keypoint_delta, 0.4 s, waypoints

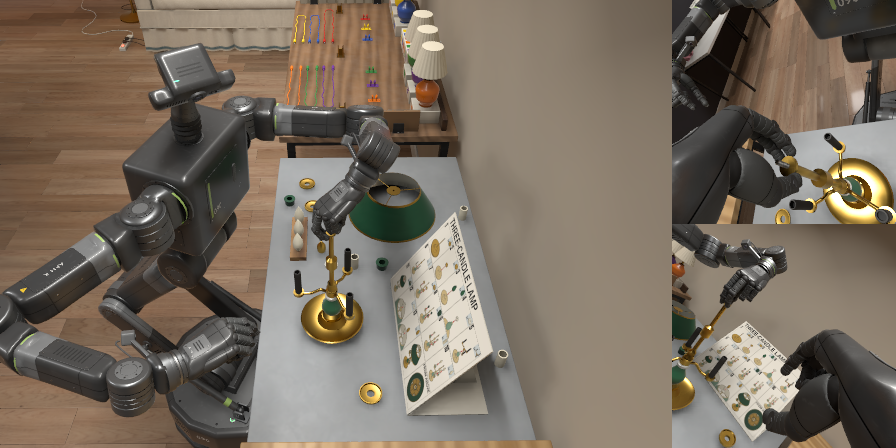R -174 857 582, 52 76 39, 61 -65 46, 28, tips 15 17 124, 15 76 126, 7 44 74, -10 41 66, -21 39 59. L -14 855 885, -1 100 0, 88 1 47, 18, tips 17 -30 125, 24 -63 125, 6 -63 126, -10 -43 56, -22 -42 51. Base. Camera 1197, 0 69 73, 100 0 0

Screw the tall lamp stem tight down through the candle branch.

R501500500501497501496503498t501501500i500500500m500500499r500500499l500500500 L499500499496500518508500485t500502500i500496500m500496500r500500500l501501501 B500500500
